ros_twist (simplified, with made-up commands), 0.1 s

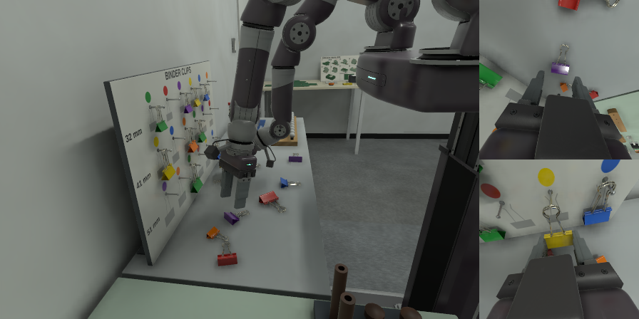R 536 -156 60, 84 1 -54, 1 -100 0, 50. L 457 96 65, 16 14 -98, -70 71 -1, 57. Base. Camera 310 678 425, 19 -90 -39, -98 -19 -5

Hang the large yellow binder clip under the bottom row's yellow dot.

right_twist: {linear: {x: 0.020, y: -0.003, z: 0.005}, angular: {x: 0.00, y: 0.00, z: 0.00}}
right_gripper: {position: 0.040}
left_twist: {linear: {x: 0.000, y: -0.002, z: -0.009}, angular: {x: 0.00, y: 0.00, z: 0.00}}
left_gripper: {position: 0.057}
cmd_vel: {linear: {x: 0.000, y: 0.000}, angular: {z: 0.00}}
